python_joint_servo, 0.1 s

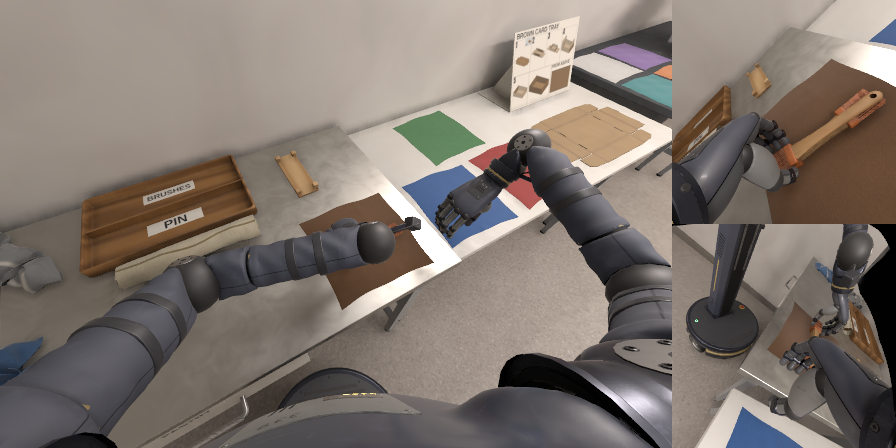R joints 29 53 -22 83 94 -103 -96, 445 -373 933, 0 -1 -100, -34 94 -1, 50, tips 15 14 124, 21 79 126, 4 79 125, -13 80 122, -28 82 110. L joints 50 -1 -84 94 14 -106 98, 447 -96 895, 0 0 -100, -96 -27 0, 36, tips 15 -21 125, 21 -72 126, 4 -72 125, -13 -71 122, -28 -68 109. Torso joints 768. Base. Head -9 54. Camera 122 -11 1469, 58 -9 -81, -15 -99 0
right.servo_j([0.509, 0.933, -0.382, 1.448, 1.634, -1.802, -1.672])
right.gripper.move(0.050)
right.move_thumb(0.015, 0.014, 0.124)
right.move_index(0.021, 0.079, 0.126)
right.move_middle(0.004, 0.079, 0.125)
right.move_ring(-0.013, 0.080, 0.122)
right.move_little(-0.028, 0.082, 0.110)
left.servo_j([0.880, -0.019, -1.462, 1.635, 0.237, -1.844, 1.704])
left.gripper.move(0.036)
left.move_thumb(0.015, -0.021, 0.125)
left.move_index(0.021, -0.072, 0.126)
left.move_middle(0.004, -0.072, 0.125)
left.move_ring(-0.013, -0.071, 0.122)
left.move_little(-0.028, -0.068, 0.109)
torso.move(0.768)
base.move(0.000, 0.000, 0.000)
head.move(-0.151, 0.950)

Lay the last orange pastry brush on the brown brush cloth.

right.gripper.move(0.051)
right.move_index(0.021, 0.080, 0.126)
right.move_little(-0.028, 0.081, 0.109)
left.gripper.move(0.049)
left.move_thumb(0.015, -0.014, 0.125)
left.move_index(0.021, -0.079, 0.126)
left.move_middle(0.004, -0.079, 0.125)
left.move_ring(-0.013, -0.080, 0.122)
left.move_little(-0.027, -0.079, 0.109)
